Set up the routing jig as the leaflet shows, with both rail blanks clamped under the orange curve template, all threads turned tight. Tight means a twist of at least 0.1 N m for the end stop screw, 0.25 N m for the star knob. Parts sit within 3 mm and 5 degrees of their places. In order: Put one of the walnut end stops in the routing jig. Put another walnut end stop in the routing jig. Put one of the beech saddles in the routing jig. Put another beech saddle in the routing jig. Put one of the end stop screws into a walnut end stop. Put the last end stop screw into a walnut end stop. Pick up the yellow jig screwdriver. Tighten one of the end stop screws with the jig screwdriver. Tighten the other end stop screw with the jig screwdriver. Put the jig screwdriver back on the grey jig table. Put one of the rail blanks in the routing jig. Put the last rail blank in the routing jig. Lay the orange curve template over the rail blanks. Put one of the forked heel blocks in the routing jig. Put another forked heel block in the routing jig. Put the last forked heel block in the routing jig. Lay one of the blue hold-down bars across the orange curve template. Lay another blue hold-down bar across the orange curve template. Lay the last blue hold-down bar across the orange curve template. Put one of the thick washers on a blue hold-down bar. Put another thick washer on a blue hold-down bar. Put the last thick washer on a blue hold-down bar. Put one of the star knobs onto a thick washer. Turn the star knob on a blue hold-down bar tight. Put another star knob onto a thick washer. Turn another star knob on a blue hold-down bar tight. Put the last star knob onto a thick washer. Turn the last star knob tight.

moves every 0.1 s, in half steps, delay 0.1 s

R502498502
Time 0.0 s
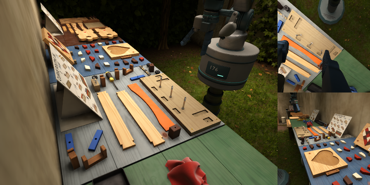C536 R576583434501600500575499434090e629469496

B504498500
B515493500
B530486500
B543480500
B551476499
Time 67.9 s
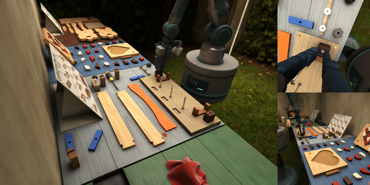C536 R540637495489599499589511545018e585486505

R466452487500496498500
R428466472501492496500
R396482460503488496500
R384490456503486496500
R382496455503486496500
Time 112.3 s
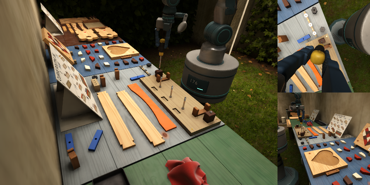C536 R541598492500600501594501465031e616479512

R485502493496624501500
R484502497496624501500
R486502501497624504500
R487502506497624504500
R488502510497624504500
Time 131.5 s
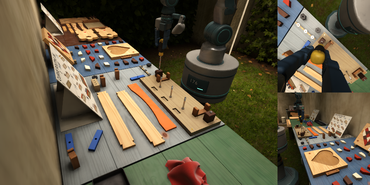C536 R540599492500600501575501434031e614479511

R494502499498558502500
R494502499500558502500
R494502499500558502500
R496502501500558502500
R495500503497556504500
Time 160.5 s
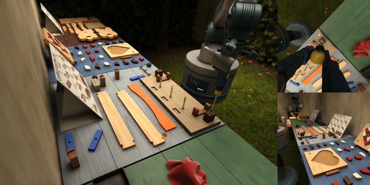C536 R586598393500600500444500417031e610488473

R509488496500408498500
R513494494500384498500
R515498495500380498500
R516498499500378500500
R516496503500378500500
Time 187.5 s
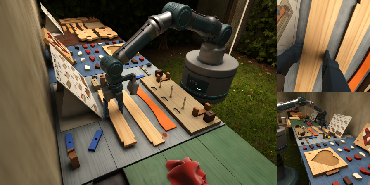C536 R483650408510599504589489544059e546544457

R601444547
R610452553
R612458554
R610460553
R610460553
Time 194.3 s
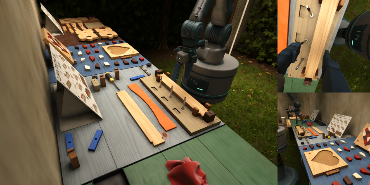C536 R567621447508600503589491545066e601484490

R391538431
R393548433
R396552436500498502500
R396552436
R396554434
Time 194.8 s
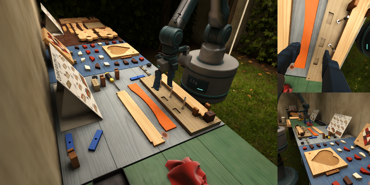C536 R541628430510599505588489546066e582495474

R396552436
R406552439
R416548448
R440542462500498502500
R464532477
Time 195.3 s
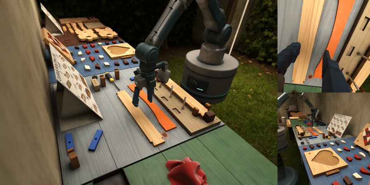C536 R516641415510599505588489547066e564515461

R486518489
hold
hold
hold
hold
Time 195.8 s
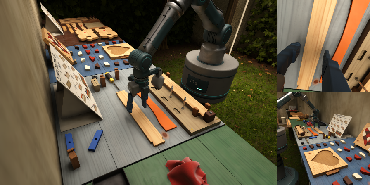C536 R511645412509599505587489547066e561521458

R500512498
R499526496498502502500
R501536496
R500536498
R502528500
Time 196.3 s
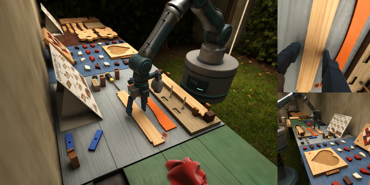C536 R511651411509600504588490547066e560524457

R500520500
hold
R502502500
hold
R502498502500500500460
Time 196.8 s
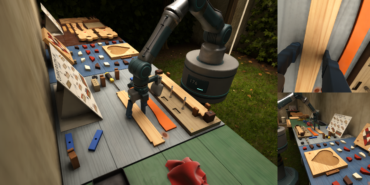C536 R511655411509600504588490547066e558527456

R502496502500500500460
R502498502500500500460
R502498500500500500460
R502498500500500500490
R502498500500500500490
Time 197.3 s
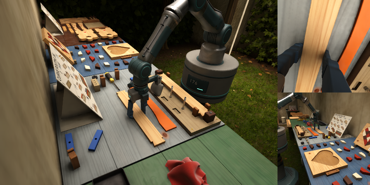C536 R511655411509600504588490547059e558527456

R502498500500500500490
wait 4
R504480501
R506460503
R515430509
R529410520
R553402534
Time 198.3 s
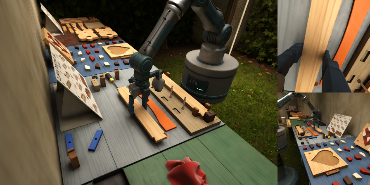C536 R512646412509600504588490547059e560522458

R574412549
R592432560
R602448566500502498500
R607458571
R609460571
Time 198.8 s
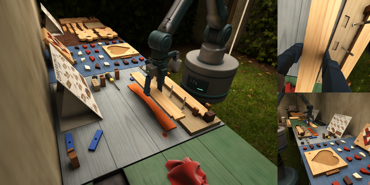C536 R533629425508600503588491546059e576501470

R609462571502502498500
R609464571
R609476571
R605494569
R585530557
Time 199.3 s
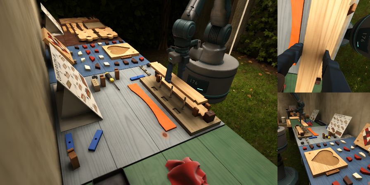C536 R560621443508600504589491545059e596486485

R560558540
R533564520
R515548509500502498500
R505524505
hold
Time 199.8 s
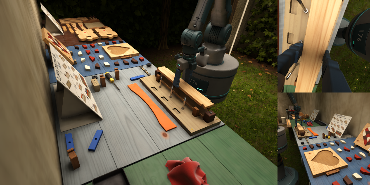C536 R570634449510599505589489544059e596487483

hold
hold
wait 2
R500498500
R500502500
R500506498500500502500
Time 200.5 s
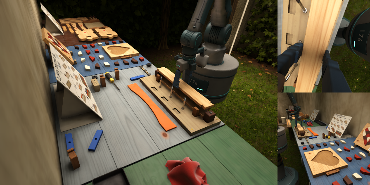C536 R570634450510599504589489544059e595487482

R502508498
R502510500
R502510500
R500510498500500502500
R500508498
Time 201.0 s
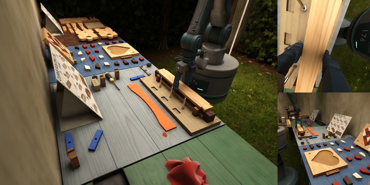C536 R570637449509599505589490544059e594489480

R500508500
R500508500
R502510500
R502512500
R502512500
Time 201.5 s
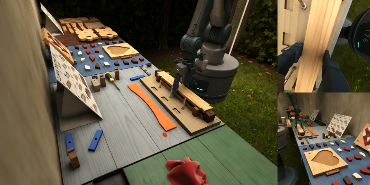C536 R570640449509600503589491544059e592490478

R502510500
R502496500500500500500
hold
hold
hold
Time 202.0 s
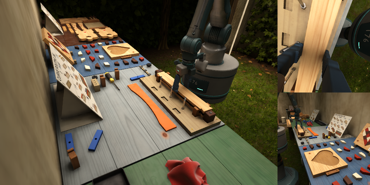C536 R570641449508600505589491544059e592490477

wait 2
R502498498
R503500496
hold
R503498494
hold
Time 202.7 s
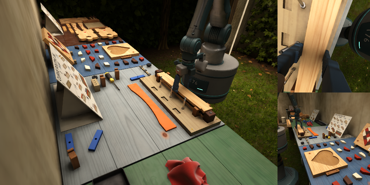C536 R570641449509600504589491544059e591490477

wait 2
R503500494
R503506494
R503510494
R503510494
hold
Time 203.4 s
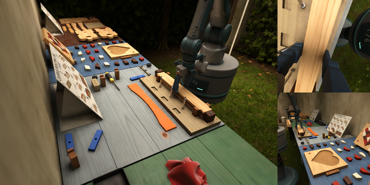C536 R570642449508600505589491544059e591491476

R503496496498500500500
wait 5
R502496500500500500500
hold
hold
hold
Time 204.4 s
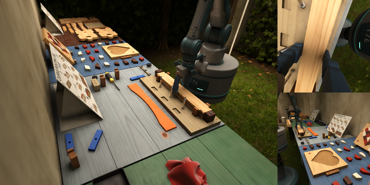C536 R570642449508600506589490544059e591491476

hold
hold
hold
hold
R502498502500500500510
R502498502500500500507
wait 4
R504476499498500500500
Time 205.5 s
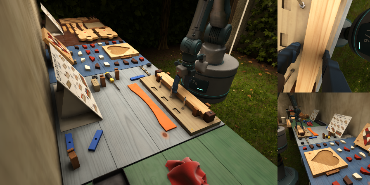C536 R570642449508600506589490544066e591491476

R505450497
R503416496
R491400494500498500497
R458414476
R421446457500498498495
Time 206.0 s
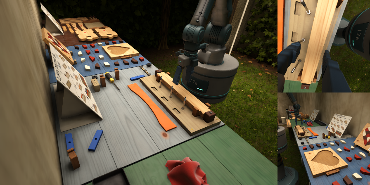C536 R570625448508600504589491544063e600485486

R395486440
R390512437503500496496
R393530443503498496500
R397538454500498498496
R414538472500498500500
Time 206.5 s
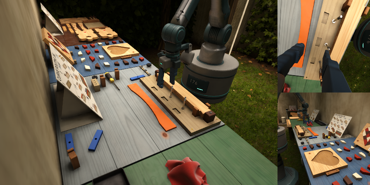C536 R544625433512599506588487545053e587492478

R435536488500498500500
R460528498500498500500
R475526505498498500496
R478536510
R475552514500500500500
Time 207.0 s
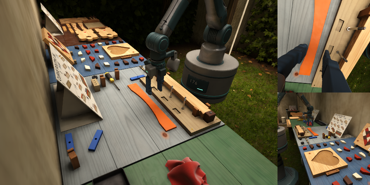C536 R531633431513599506587486547049e574501471

R480556510500500498500
R491546504
R500524502
R502508502
hold
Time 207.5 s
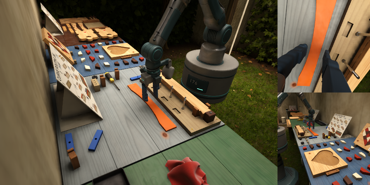C536 R527644433514599506587485547049e567508468

hold
hold
R502504502502500500500
R499512504
R499520506502500500500
R499524506
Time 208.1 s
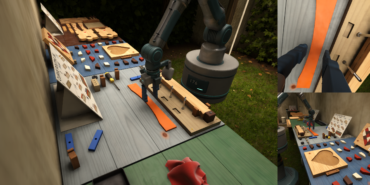C536 R527646433514599507587485547049e566509468

R499530504
R500532502
R500526500
R500518500
R498512498500500500500
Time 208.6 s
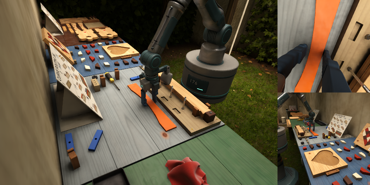C536 R526654434514599507587484547049e563514465

R500510500
hold
R504508501502500498460
R504506501502500498460
R504506501500500498460
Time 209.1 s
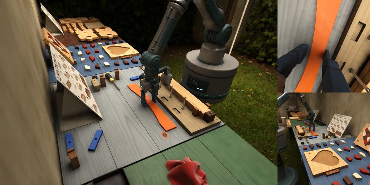C536 R525654433512599507587486547044e562515465

R507504503501500496490
R507504503501500496490
R506504503501500496490
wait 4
R507480503
R507452503
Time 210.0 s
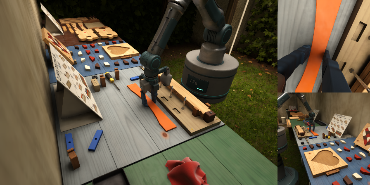C536 R525655433513599507587485547039e562515465

R502410502500500500500
R504384503502504502500
R511382504503524505500
R520400504505548507500
R527434507504572511500
